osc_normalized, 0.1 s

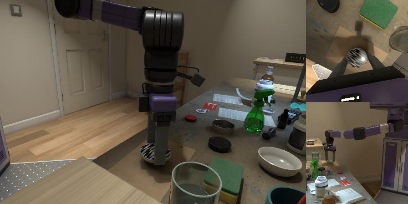R 566 -566 39, 1 0 -100, 0 -100 0, 74. Camera 472 -941 292, 20 92 -33, 98 -19 6

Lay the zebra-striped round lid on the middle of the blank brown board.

[0.001, 0.001, -0.015, 0.000, 0.000, 0.000, -0.15]
